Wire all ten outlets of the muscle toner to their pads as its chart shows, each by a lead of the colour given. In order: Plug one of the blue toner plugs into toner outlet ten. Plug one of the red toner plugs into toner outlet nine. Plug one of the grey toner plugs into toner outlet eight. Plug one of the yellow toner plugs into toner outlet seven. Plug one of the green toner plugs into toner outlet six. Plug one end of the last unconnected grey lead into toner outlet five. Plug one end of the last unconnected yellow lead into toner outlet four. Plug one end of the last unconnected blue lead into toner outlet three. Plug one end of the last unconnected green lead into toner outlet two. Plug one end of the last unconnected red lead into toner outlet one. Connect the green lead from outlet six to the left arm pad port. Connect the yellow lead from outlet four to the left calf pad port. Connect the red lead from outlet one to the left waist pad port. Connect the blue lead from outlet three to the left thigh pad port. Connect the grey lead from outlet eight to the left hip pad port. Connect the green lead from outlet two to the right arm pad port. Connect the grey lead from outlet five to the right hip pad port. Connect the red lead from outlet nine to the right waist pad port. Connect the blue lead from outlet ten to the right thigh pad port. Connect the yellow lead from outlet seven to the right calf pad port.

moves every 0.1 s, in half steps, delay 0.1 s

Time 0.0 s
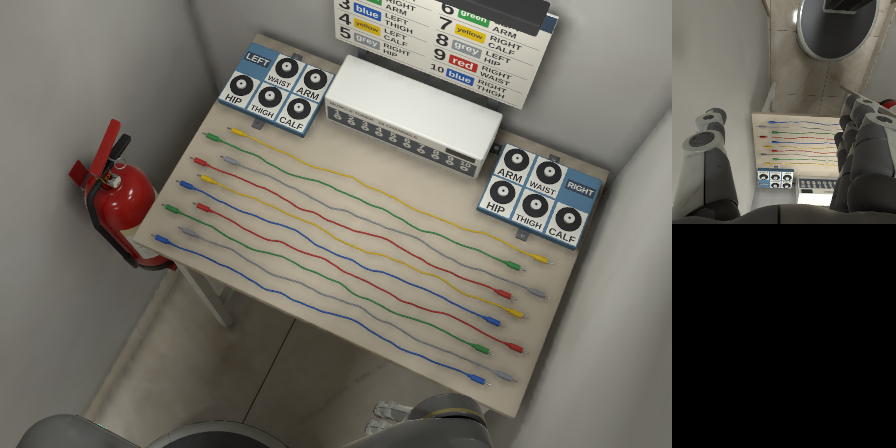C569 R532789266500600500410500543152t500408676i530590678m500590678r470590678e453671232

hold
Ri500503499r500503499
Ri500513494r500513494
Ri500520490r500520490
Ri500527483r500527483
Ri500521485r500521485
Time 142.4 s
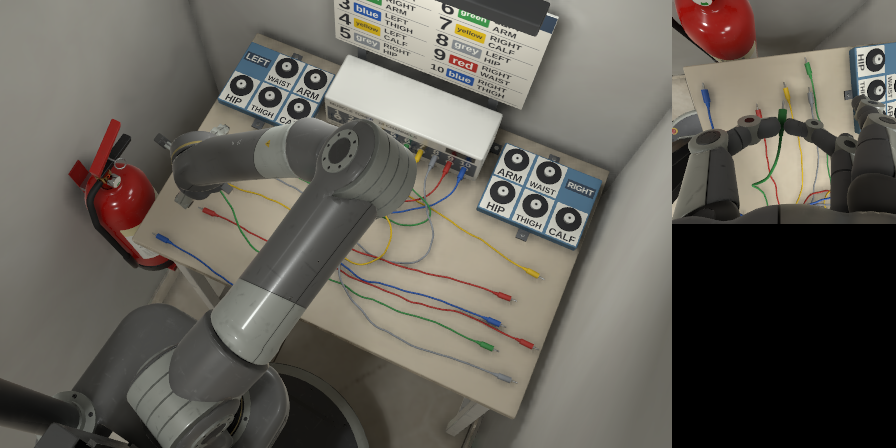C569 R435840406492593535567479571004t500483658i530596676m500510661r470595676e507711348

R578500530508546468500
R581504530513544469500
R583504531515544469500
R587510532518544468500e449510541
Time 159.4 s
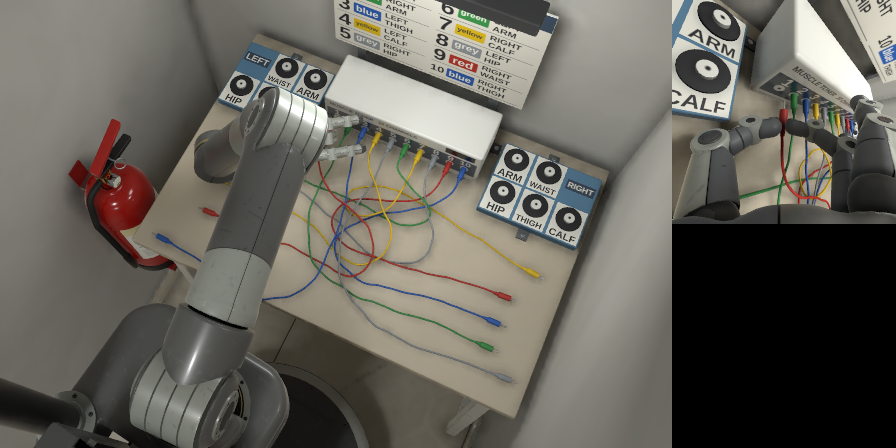C569 R490857435571555544570437466004t500485658i530595677m500512661r470595676e482735371

R503506505t500514491i500499500m500478485r500499501
R503502503500500500500t500510494i500498501m500483489r500497501
Rt500507496i500497501m500488493r500496502
R500500500i500498500r500498501
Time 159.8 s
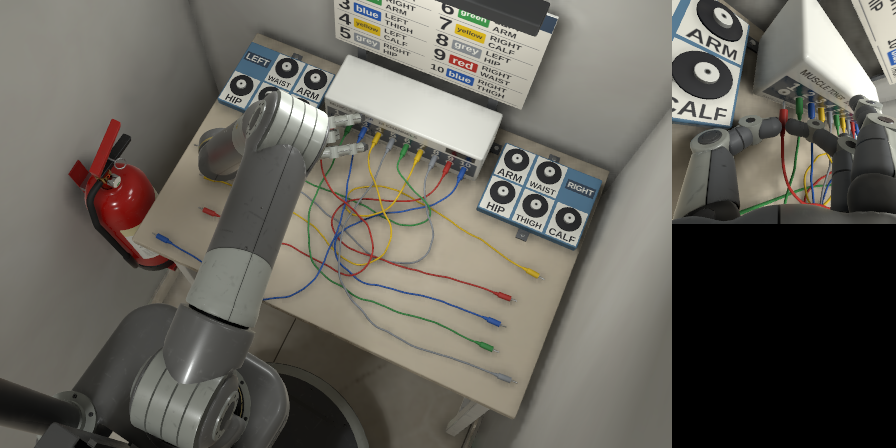C569 R491859437571555545570437466004t500485658i530594677m500512661r470594677e482737372

Ri500500499r500501500
R500498500i500502499r500502499
R502498504499500502500
R504500508496500502500
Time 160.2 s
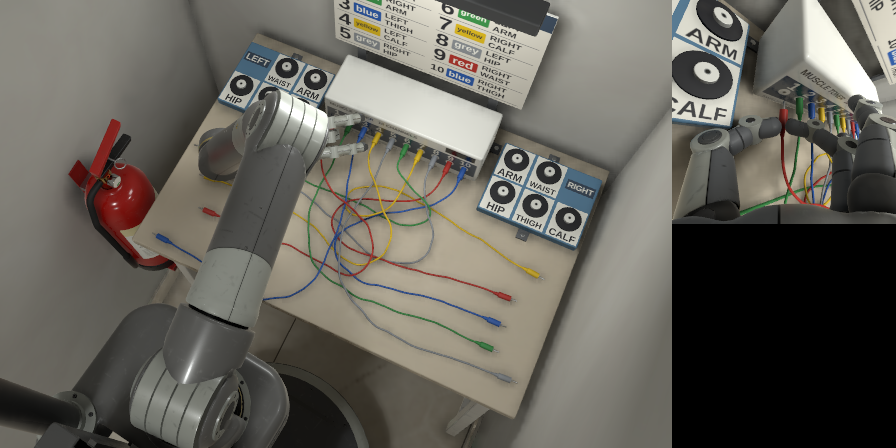C569 R491859437571555545570437466004t500484658i530593677m500512661r470593677e482737372

R507500511495502503500
R508500512495502503500
R507500514t500508495i500501500m500486491r500501500
R504500508t500507496m500488493
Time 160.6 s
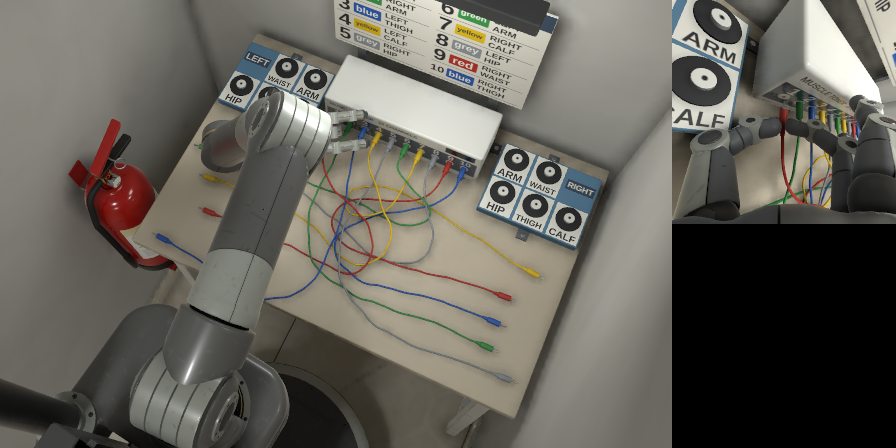C569 R492859439570558542571437468004t500485658i530594676m500512661r470594677e483737371

R504500508t500508495m500486491
Rt500507496i500499500m500488493
R502500504t500508495m500487492e506506499
Rt500509494m500485490
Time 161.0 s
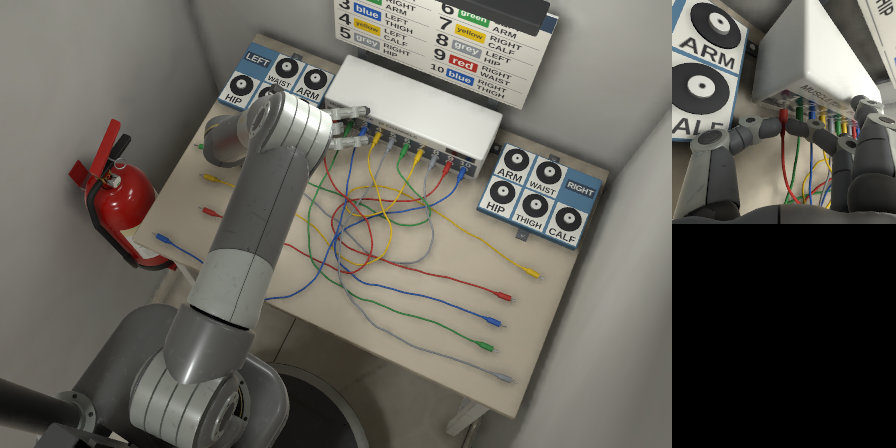C569 R493859441570558542571437468004t500485658i530595676m500512661r470595676e483737371

Rt500511493m500482488
Rt500512493m500480487
Rt500514491m500477484
R503500503t500515490m500476483
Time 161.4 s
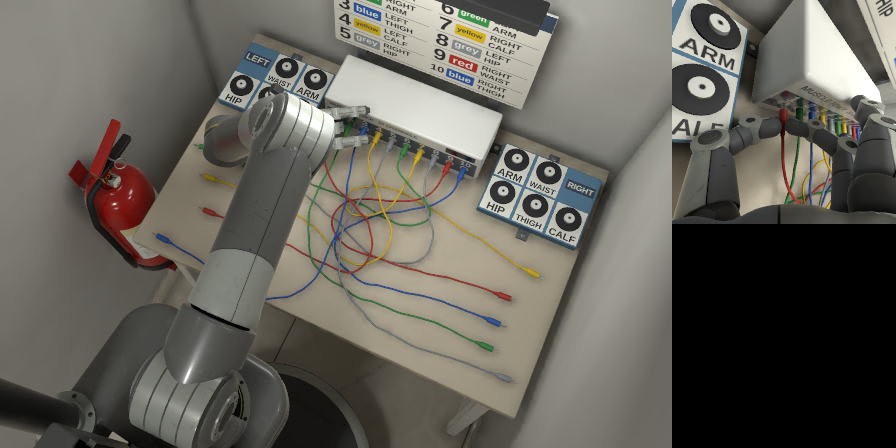C569 R493859441570558542571437468004t500485658i530595676m500512661r470595676e484738371

R503500505
R504500508
R505500509
R507500511
